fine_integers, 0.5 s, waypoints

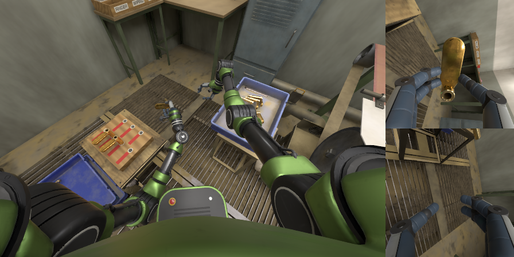R 770 -118 649, 24 66 -72, 57 50 65, 40, tips 0 -29 146, 12 28 146, -12 28 146. L 643 119 683, 86 45 -25, 38 -23 90, 29, tips 0 24 145, 12 -23 146, -12 -22 146. Base. Head -4 58. Camera 103 -5 1283, 53 -4 -85, -7 -100 0
76953,-11842,64907,-10168,-27148,-11803,3952,0,-2885,14557,1151,2761,14639,-1151,2792,14636,64275,11948,68253,14813,16278,15979,2854,0,2352,14483,1152,-2262,14617,-1151,-2163,14574,0,0,0,-700,10124

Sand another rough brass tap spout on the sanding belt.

78510,-17028,62701,-16568,-24110,-12602,3980,0,-2870,14557,1152,2772,14633,-1152,2803,14630,63282,16655,69272,14264,18098,14942,1337,0,645,13925,1151,-639,14090,-1151,-554,14011,0,1,2,-714,10120
